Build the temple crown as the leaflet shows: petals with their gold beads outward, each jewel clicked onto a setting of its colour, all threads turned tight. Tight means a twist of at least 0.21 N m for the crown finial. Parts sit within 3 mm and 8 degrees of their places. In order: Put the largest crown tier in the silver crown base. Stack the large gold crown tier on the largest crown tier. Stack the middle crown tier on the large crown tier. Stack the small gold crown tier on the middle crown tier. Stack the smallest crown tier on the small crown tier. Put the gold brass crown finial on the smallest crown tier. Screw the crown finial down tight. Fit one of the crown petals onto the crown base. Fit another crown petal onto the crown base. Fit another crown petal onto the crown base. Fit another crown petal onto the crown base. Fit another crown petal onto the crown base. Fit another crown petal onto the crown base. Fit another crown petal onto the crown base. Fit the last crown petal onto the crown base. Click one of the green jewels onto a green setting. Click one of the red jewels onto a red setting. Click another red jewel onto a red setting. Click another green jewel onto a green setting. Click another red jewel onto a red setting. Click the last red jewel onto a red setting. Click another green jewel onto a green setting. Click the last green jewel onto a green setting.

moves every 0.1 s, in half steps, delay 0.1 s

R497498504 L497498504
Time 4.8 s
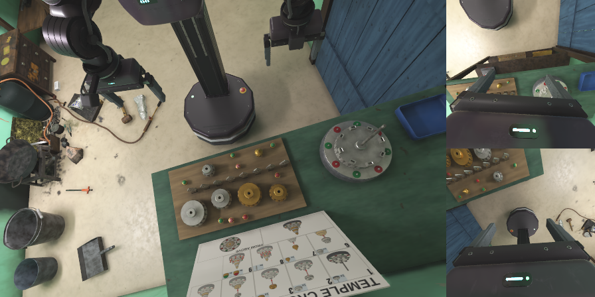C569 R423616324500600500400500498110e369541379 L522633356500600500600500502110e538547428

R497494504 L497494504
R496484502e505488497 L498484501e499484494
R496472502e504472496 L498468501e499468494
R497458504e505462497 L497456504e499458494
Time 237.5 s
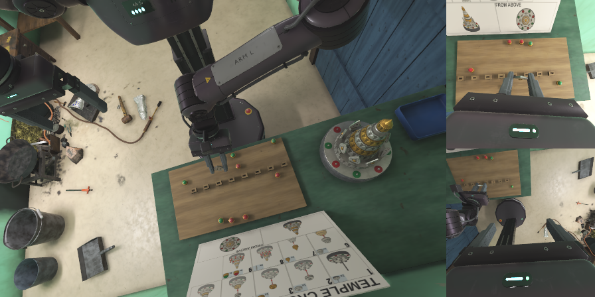C569 R410584298500600500403500476110e344511334 L471660288505583445400500492030e536568331

L595468542502516499500e604448582
L594470540500516500500
L594470540500516500500
L594472540501518502500
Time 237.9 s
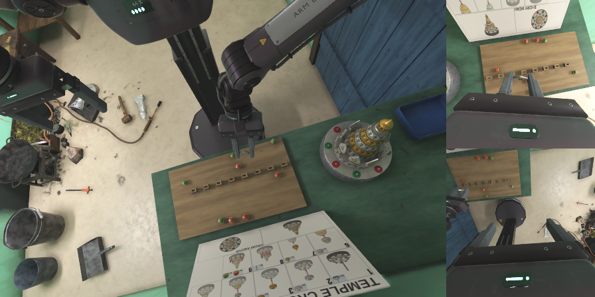C569 R410584298500600500403500476110e344511333 L491653297499584446400500503030e558559353

L596474539500518500500
L595476537500518500500e554514670
L595480537500520500500e530532675
L598484538500520500500
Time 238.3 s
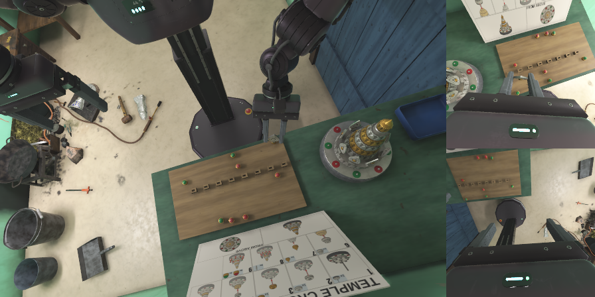C569 R411583298500600500403500476110e344511333 L512648305490584446402500518030e571561390

L599486537499518498500
L599486535499518498500
L598490534500518500500
L599494533500516500500
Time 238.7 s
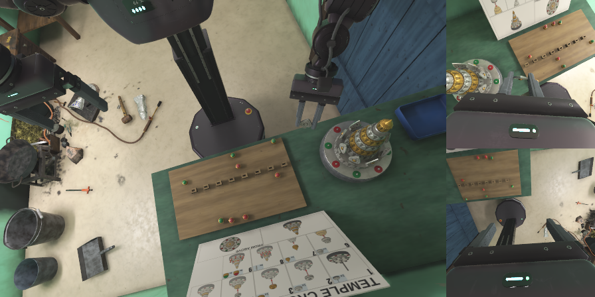C569 R411583298500600500403500476110e344511333 L534645312482583448405500532030e568565417

L599498533502516499500e482514545
L599502531502516499500
L599508528500514500500
L599514526500512500500
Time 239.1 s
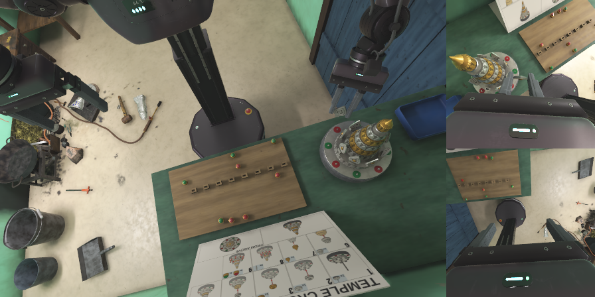C569 R411583298500600500403500476110e344511333 L556646319476584450409500542030e565566425

L598522520500512500500
L594534513501512497500
L579550496501510497500
L559562484500510500500
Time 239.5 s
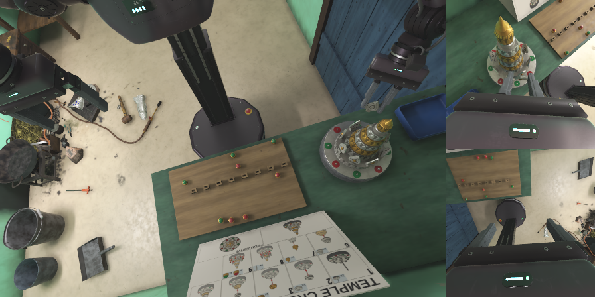C569 R411583298500600500403500476110e344511333 L577654321472584453414499550030e568564417

L531560477499508498500
L508550476499504498500
L495534485499502498500
L494520496
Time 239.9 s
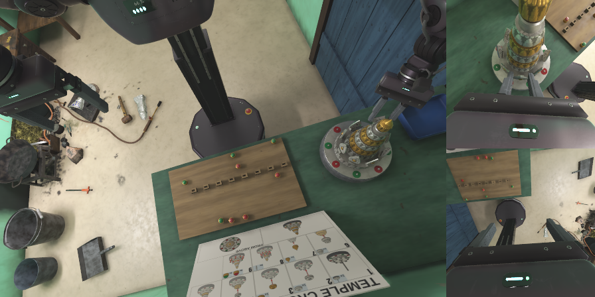C569 R411584298500600500403500476110e344511333 L581666316470584454416500555030e571564405

L496508502
hold
hold
hold
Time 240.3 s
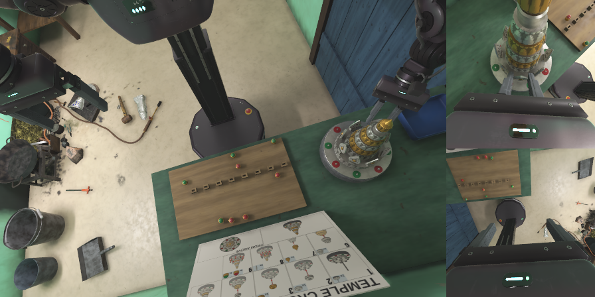C569 R411583299500600500403500476110e344511333 L581667316470584454416500554030e571565405

hold
hold
L496496500
L494496501
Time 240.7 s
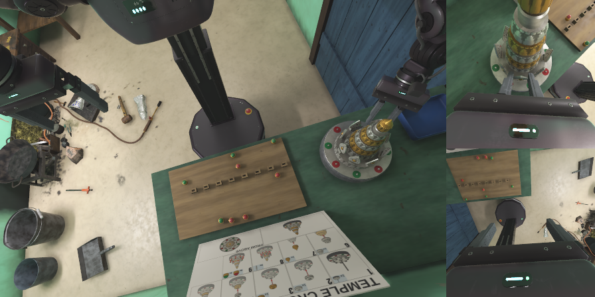C569 R411583298500600500403500476110e344511333 L581667316470584454416500554030e571565405

L494496501
hold
hold
L498504501500498500500
L496510502
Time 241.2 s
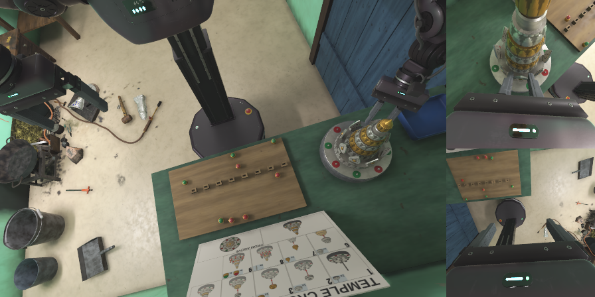C569 R411583298500600500403500476110e344511333 L580667316470584454416500554030e571565404

L496514502500498500500
L499514503
L499514503
L496514502
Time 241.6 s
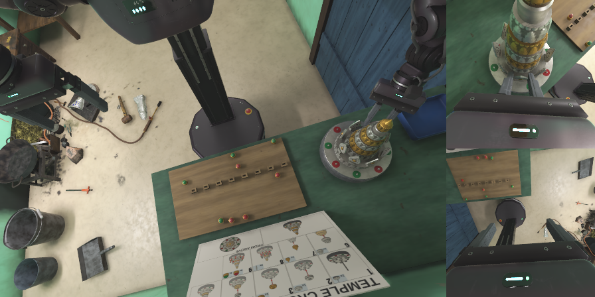C569 R411583298500600500403500476110e344511333 L580670316471584454415500553030e571565403

hold
hold
hold
hold
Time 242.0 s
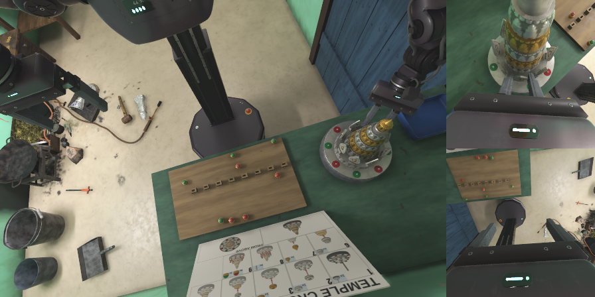C569 R411583298500600500403500476110e344511333 L580671316471583453415500553030e571565402

L497504504502500499510
L497504504502500499505
hold
hold
L499486503
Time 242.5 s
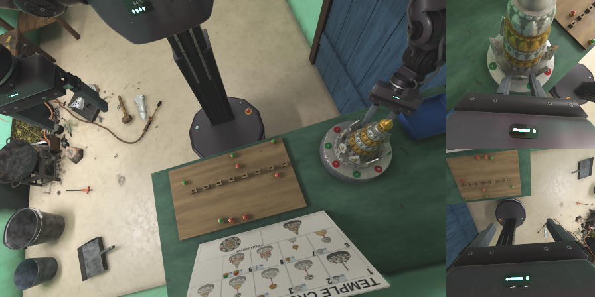C569 R411583298500600500403500476110e344511333 L580672316471584454415500553035e571565402

L504464512
L505446522
L505438531504498498500
L485444532508496494500
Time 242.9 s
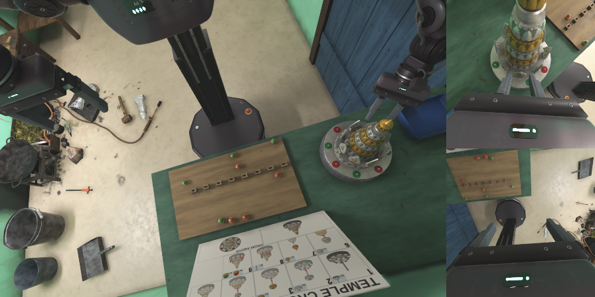C569 R411583298500600500403500476110e344511333 L582663320472585455415500552035e570564410

L454458528510494493500
L426476517512494494500
L406494505516494492500
L395510497520492490495
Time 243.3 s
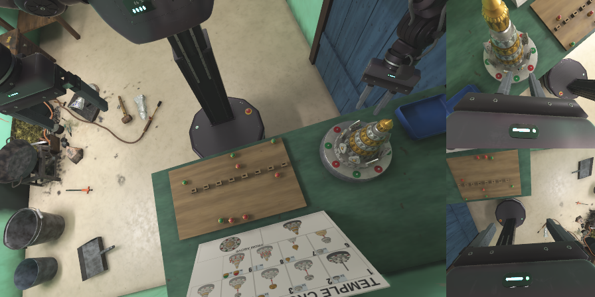C569 R411583299500600500403500476110e344511333 L568657324479590462412500548035e568564418

L394518491520490490500
L397522487521490489500
L400526488524488490500
L401528485524488490500e511498376
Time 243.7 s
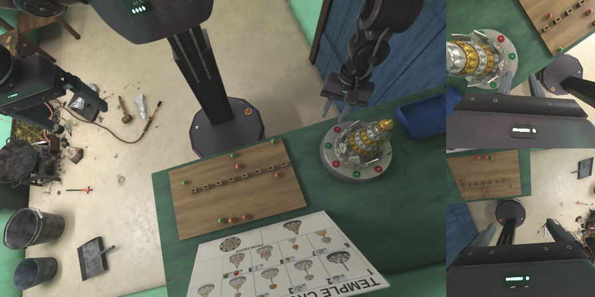C569 R411583298500600500403500476110e344511333 L545662321489596476409500541030e571564403

L401532485524490490500e500498359
L403536482521490489500e484502349
L404540483521490492500
L407544484519490493500
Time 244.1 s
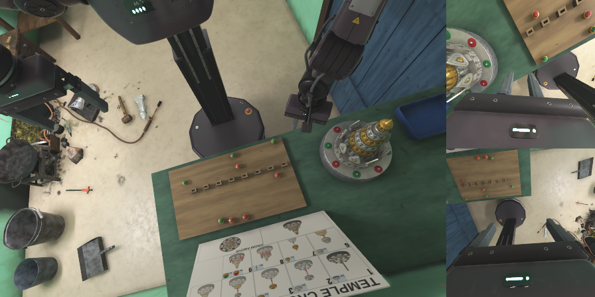C569 R411584298500600500403500476110e344511333 L524671317497600492406500534030e568565372

L411552484517492494500
L428554487513494495500
L452552493510494497500
L474542497506496499500
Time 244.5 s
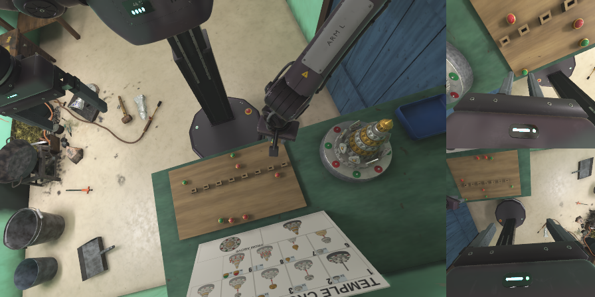C569 R410584298500600500403500476110e344511334 L509683314501600503404500529030e556573351

L491528500
L501516502500500500500
hold
hold
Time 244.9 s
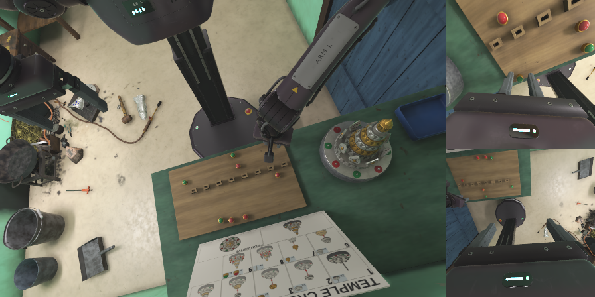C569 R410583298500600500403500476110e344511334 L508687314501600505404500528030e554575349

hold
L498498501
L500492504
L504482512
L506484517
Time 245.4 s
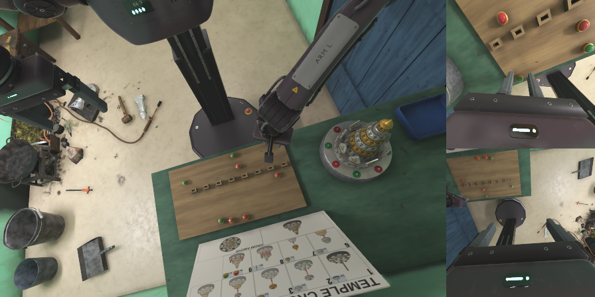C569 R410584298500600500403500476110e344511334 L508686314502600505404500528030e555574350

L505498520
L505510515
L502512508
L501508502
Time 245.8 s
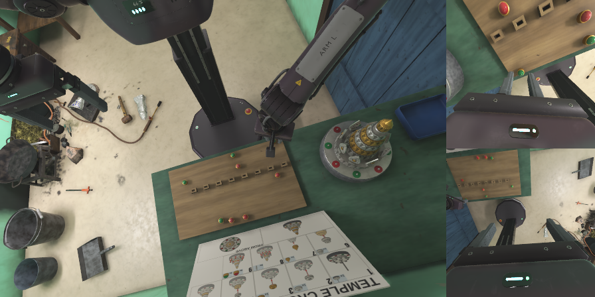C569 R410583298500600500403500476110e344511334 L509686317501600505404500528030e556575352

hold
L499500503
hold
hold
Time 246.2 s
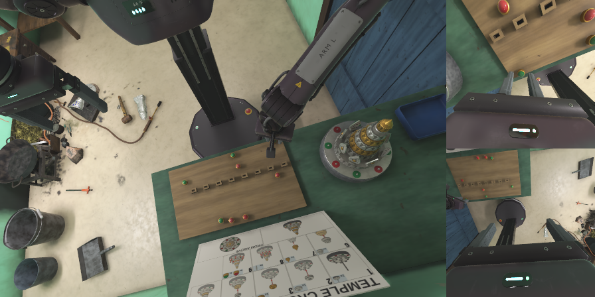C569 R410584298500600500403500476110e344511334 L509687317501600505404500528030e556575352

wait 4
L501500502
hold
hold
hold
L499508503
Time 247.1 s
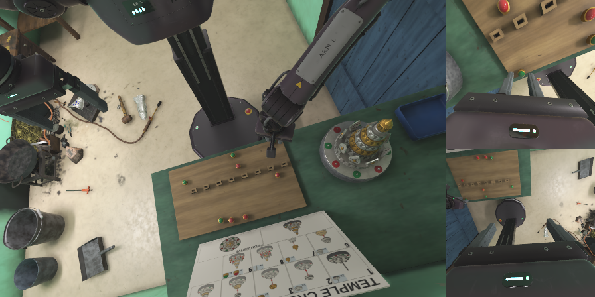C569 R410583298500600500403500476110e344511334 L510687317501600505404500528030e556575352

L498518501
L498520501
L500514500
L501506502
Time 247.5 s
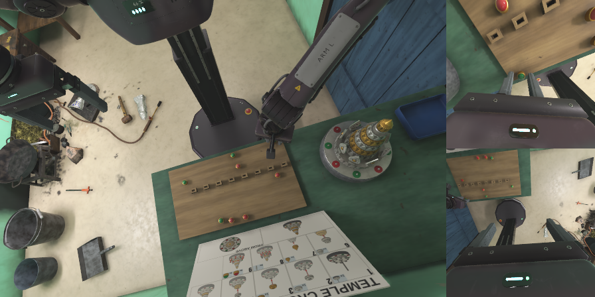C569 R410583298500600500403500476110e344511334 L509691317501600505404500528030e555577351

hold
L499498503500500500470
Le496492493
hold
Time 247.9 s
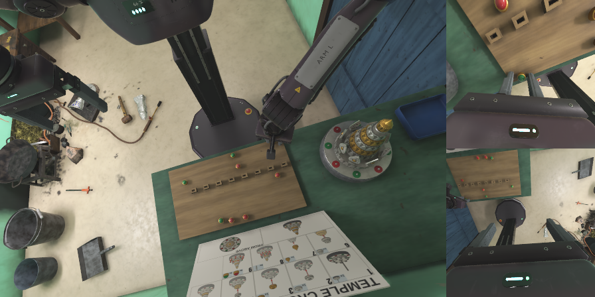C569 R410583298500600500403500476110e344511333 L509691317501600505404500528030e555577351

hold
hold
hold
L501496502
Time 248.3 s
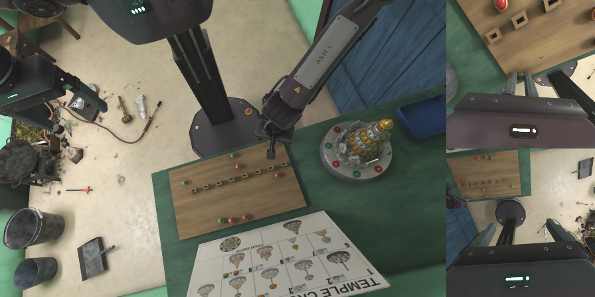C569 R410584298500600500403500476110e344511333 L509691317501600505404500528017e555576350

L504478498
L512456492500498500500
L535446476
L558446459500498500500
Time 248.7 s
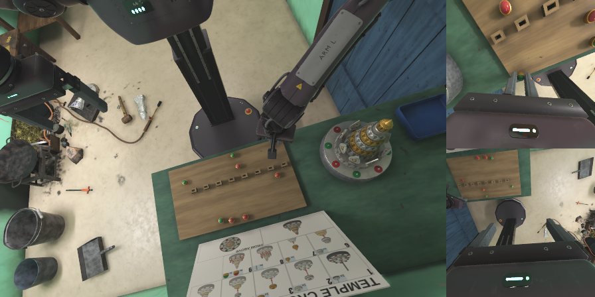C569 R410583298500600500403500476110e344511333 L512685316501600505404500527016e557572352

L573450445500496500500
L580456441500496500500
L584460440500496500500
L585464441500496500500
